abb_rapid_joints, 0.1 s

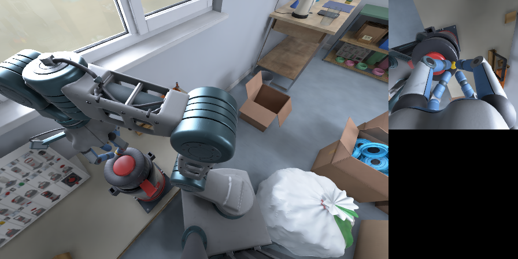R joints -61 -8 -15 104 0 91 88, 231 385 382, 0 0 -100, 94 -33 0, 20, tips 0 -19 157, 20 0 157, 0 19 157, -21 0 157. Torso joints 590. Base. Camera 9 153 788, 53 -8 -84, -14 -99 0
MoveAbsJ [-61.4,-7.7,-14.6,103.8,0.2,90.6,88.3], vmax, fine, tool0;
g_MoveTo 19.6;
Set_thumb [0.0,-19.1,156.9];
Set_index [19.6,0.0,157.3];
Set_middle [0.0,19.4,156.9];
Set_ring [-20.5,0.0,157.1];
Set_torso [589.5];
Set_base [0.0,0.0,0.0];

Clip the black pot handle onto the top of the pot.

MoveAbsJ [-60.0,-10.1,-14.3,102.9,-0.4,91.3,89.9], vmax, fine, tool0;
g_MoveTo 21.3;
Set_thumb [0.0,-19.5,156.9];
Set_index [20.2,0.0,157.3];
Set_middle [0.0,20.5,157.9];
Set_ring [-19.6,0.0,157.6];
